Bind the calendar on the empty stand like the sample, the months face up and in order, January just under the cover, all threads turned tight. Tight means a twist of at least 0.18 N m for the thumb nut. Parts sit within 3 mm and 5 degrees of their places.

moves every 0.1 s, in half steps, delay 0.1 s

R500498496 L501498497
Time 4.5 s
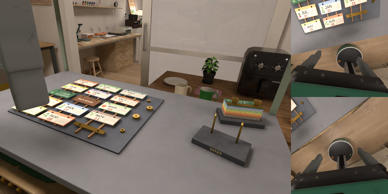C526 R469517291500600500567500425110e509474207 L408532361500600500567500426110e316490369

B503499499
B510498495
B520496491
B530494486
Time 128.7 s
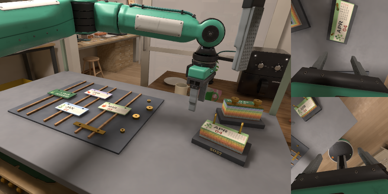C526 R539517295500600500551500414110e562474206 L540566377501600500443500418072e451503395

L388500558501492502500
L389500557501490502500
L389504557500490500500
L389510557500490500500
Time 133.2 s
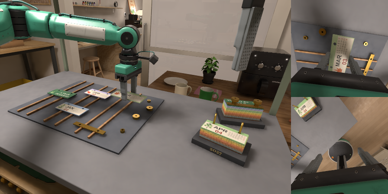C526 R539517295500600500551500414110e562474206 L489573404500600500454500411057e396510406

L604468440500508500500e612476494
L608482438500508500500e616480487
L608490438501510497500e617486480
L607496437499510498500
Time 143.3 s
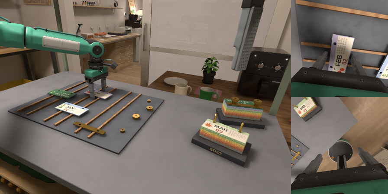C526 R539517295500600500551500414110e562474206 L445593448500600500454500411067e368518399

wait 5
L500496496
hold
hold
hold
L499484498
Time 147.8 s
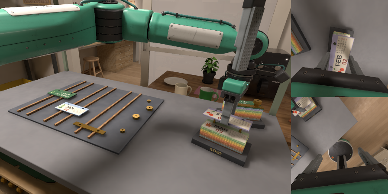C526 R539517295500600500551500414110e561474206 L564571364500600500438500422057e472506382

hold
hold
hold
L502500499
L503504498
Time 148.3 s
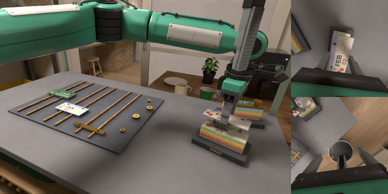C526 R539517295500600500551500414110e561474206 L564571364500600500438500422057e472506382

L503506498
L501506497
L499508498
L497510499
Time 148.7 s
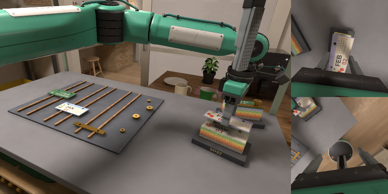C526 R539517295500600500551500414110e561474206 L565573364500600500438500422057e473507382

L497510499
L497508499
L497508499
L497510499
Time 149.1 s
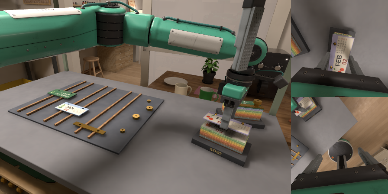C526 R539517295500600500551500414110e561474206 L565575364500600500438500422057e473509382

L499510498
L499508498
L499508498
L497508499
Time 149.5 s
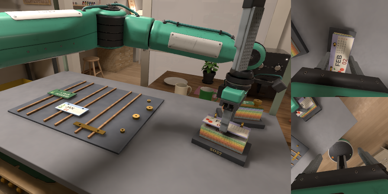C526 R539517295500600500551500414110e561474206 L565578364500600500438500422057e473510382

L497508499
L497508499
L498508497
L498506497e506500494
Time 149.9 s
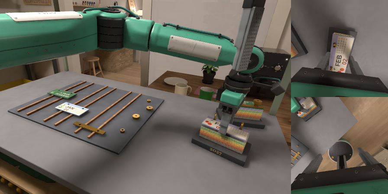C526 R539517295500600500551500414110e561474206 L565580364500600500438500422057e473512382

L497504499
hold
hold
hold
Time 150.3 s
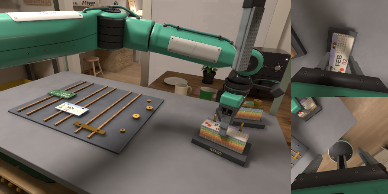C526 R539517295500600500551500414110e561474206 L564581364500600500438500422057e473511381

L497500499500500500515
hold
hold
hold
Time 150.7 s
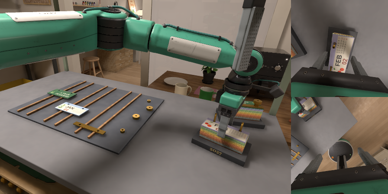C526 R539517295500600500551500414110e561474206 L564581364500600500438500422072e473511382

L499490498
L499478498
L493458500
L480438505
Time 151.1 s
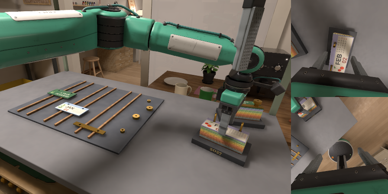C526 R539517295500600500551500414110e561474206 L565579364500600500438500422072e473510382

L456436513
L428452521500496500500e441468541
L404472531500494500500
L389488538500494500500
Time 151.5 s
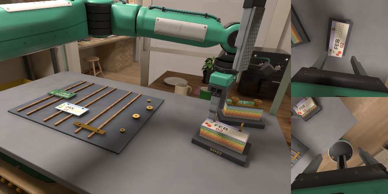C526 R539517295500600500551500414110e561474206 L553567368500600500439500421072e464504388

L383498539500494500500
L383500539498494501500
L383498539499496503500e395502539
L382498538501496502500e391502532
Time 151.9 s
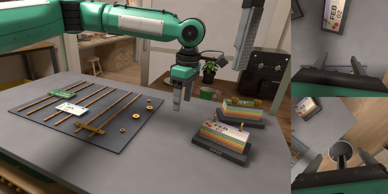C526 R539517295500600500551500414110e561474206 L528566376501600500442500418072e440503400

L382500538500494500500e386506525
L382500538498494501500e387512518
L384498537499494503500e382512511
L383498539501494502500
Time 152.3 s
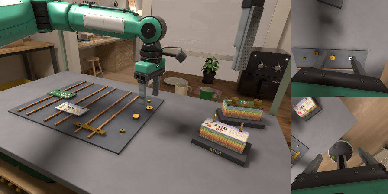C526 R539517295500600500551500414110e561474206 L502566385501600500446500416072e414504406

L383500539501494502500
L384500537500494500500
L384502537500494500500
L384508537499494503500
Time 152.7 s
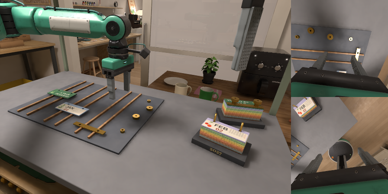C526 R539517295500600500551500414110e561474206 L476567393501600500450501414072e386509404

L387518537499494503500
L390526535501494502500
L392534534501496502500
L394544535500496500500
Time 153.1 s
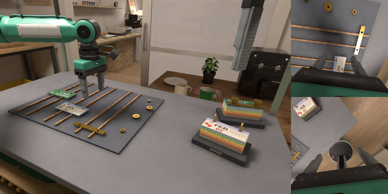C526 R539517295500600500551500414110e561474206 L451572402500600500454500411072e361517395

L404548531500496500500e421530445
L417546525501496502500e441526454
L439536519501496502500e457516465
L460524511
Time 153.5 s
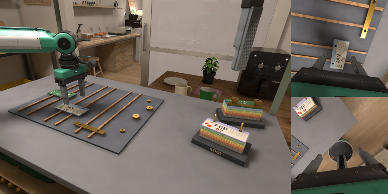C526 R539517295500600500551500414110e562474206 L433581408500600500456500410072e343523383

L479510504
L491502501
hold
hold
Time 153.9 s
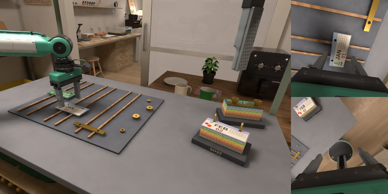C526 R539517295500600500551500414110e562474206 L427585410500600500457500410072e339524379

hold
hold
L502496496
hold
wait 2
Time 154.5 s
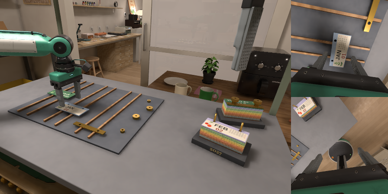C526 R539517295500600500551500414110e562474206 L427585409500600500457500410072e339524380

L500508496
L501518497
L502528499
L502534499
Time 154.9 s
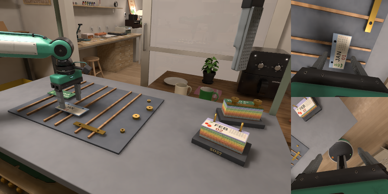C526 R539517295500600500551500414110e562474206 L427587409500600500457500410072e339524380

L501528497
L499514498
L498504497
hold
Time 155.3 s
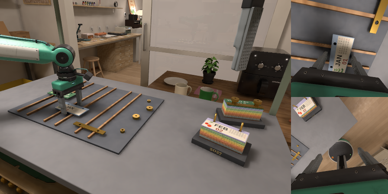C526 R539517295500600500551500414110e562474206 L428593410500600500457500410072e340523381

hold
L501498497500500500474
hold
L499498498
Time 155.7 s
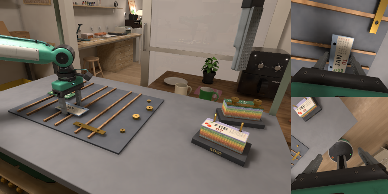C526 R539517295500600500551500414110e562474206 L428593409500600500457500410058e340523381

hold
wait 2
L499484498
L502468496
L515450491e510504508
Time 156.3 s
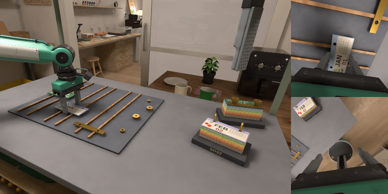C526 R539517295500600500551500414110e562474206 L428592410500600500457500410057e340523381

L534434486500502500500e522500520
L561430477500504500500e545488538
L586436468500504500500e570480553
L599444462500504500500
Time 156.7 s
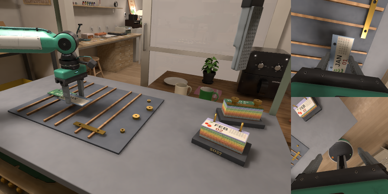C526 R539517295500600500551500414110e562474206 L435579407500600500456500410057e345522385

L603448462500504500500
L607458460500504500500
L610468458499506498500
L612482457499506498500
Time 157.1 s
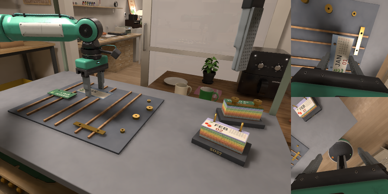C526 R539517295500600500551500414110e562474206 L459569399499600500453500412057e365515398

L613490458502506499500
L616494459502506499500
L615496457499506498500e628468513
L615496457499506498500e625476505
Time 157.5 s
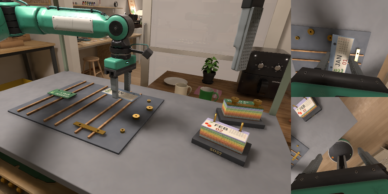C526 R539517295500600500551500414110e561474206 L484566391499600500449500414057e392508405

L613496458502506499500e623482497
L613498458502506499500e626486488
L613498458501506497500e624492480
L615498457499506498500e621494472
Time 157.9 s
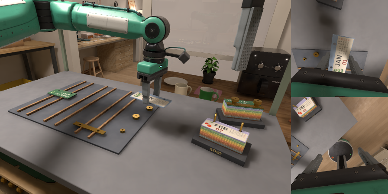C526 R539517295500600500551500414110e561474206 L510566382499600500445500417057e420503405

L613496458499506498500e619496464
L613496458502506499500e616500456
L613496458502506499500e614502448
L611498459501506497500e608504443
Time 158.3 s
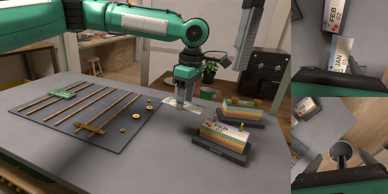C526 R539517295500600500551500414110e561474206 L536566373499600500441499419057e446502398

L604500464501504497500
L587504470502504499500
L565510479
L534516491501502497500
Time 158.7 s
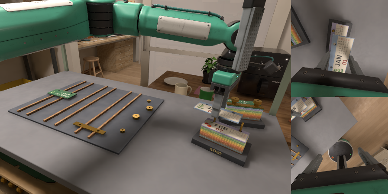C526 R539517295500600500551500414110e561474206 L557567366499600500439499421057e468503385

L511518498
L500512500
L498506501
hold
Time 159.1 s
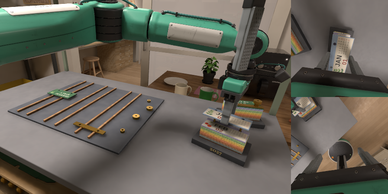C526 R539517295500600500551500414110e561474206 L564571364500600500437500422057e472506382

hold
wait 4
L497498499
hold
hold
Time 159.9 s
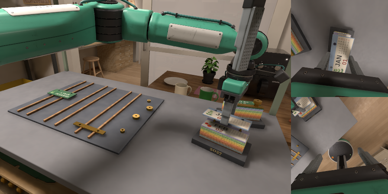C526 R539517295500600500551500414110e561474206 L564571364500600500437500422057e472506382

L497498499
L499500498
L502504496
L502506496
L501508497
L499508498
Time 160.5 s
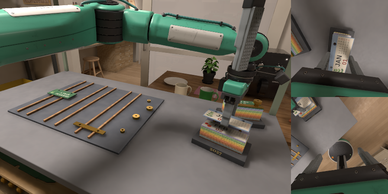C526 R539517295500600500551500414110e561474206 L564572364500600500437500422057e473507382

L497510499
L497510499
L497510499
L499508498
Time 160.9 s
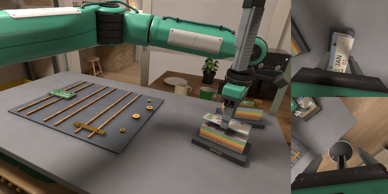C526 R539517295500600500551500414110e561474206 L564575364500600500437500422057e473508382

L499508498
L499510498
L497510499
L497508499e504500495
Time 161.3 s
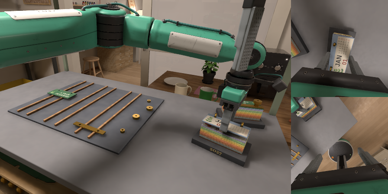C526 R539517295500600500551500414110e561474206 L565577364500600500437500422057e473510382

L497508499
L499506498
L499504498
hold
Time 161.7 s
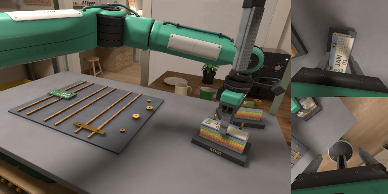C526 R539517295500600500551500414110e561474206 L564579364500600500437500422057e473510381

hold
hold
L497498499500500500515
hold
hold
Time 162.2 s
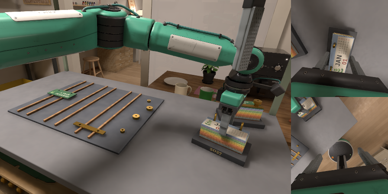C526 R539517295500600500551500414110e561474206 L565580364500600500437500422072e473510381

hold
L499492498
L496478498
L489458502
L476440510
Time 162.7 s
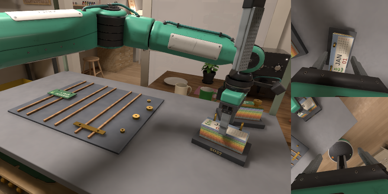C526 R539517295500600500551500414110e561474206 L565579364500600500437500422072e473509382

L449440524500498500500
L421458539500496500500e433476548
L399480550500494500500e411482557
L391492556498494501500e399494558
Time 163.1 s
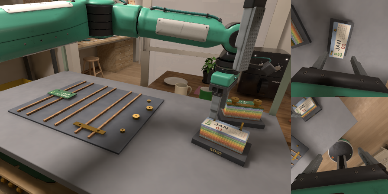C526 R539517295500600500551500414110e561474206 L554567369500600500439501421072e462503389

L385498557498496501500e396502552
L385500557501496502500e392504546
L385500557501494502500e389504538
L387498556
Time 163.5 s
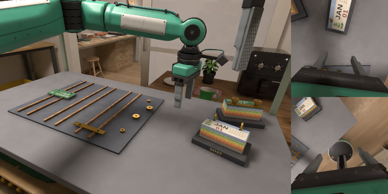C526 R539517295500600500551500414110e561474206 L530566381501600500442501419072e438502401

L387498556498496501500
L387500556498494501500
L387500556501494502500
L387498556501494502500e390514500
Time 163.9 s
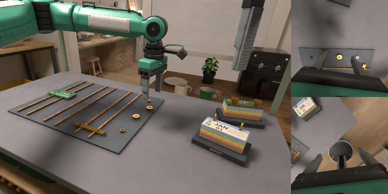C526 R539517295500600500551500414110e561474206 L505566394501600499445500417072e411505406

L388496555e394512492
L388498555501496502500
L388498555501494502500
L388498555500494500500
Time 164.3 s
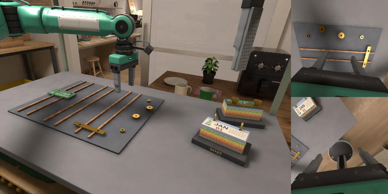C526 R539517295500600500551500414110e561474206 L483566405500600500447500415072e386509404

L388498555500494500500
L388498555501494502500
L388500555501494502500
L388506555500494500500
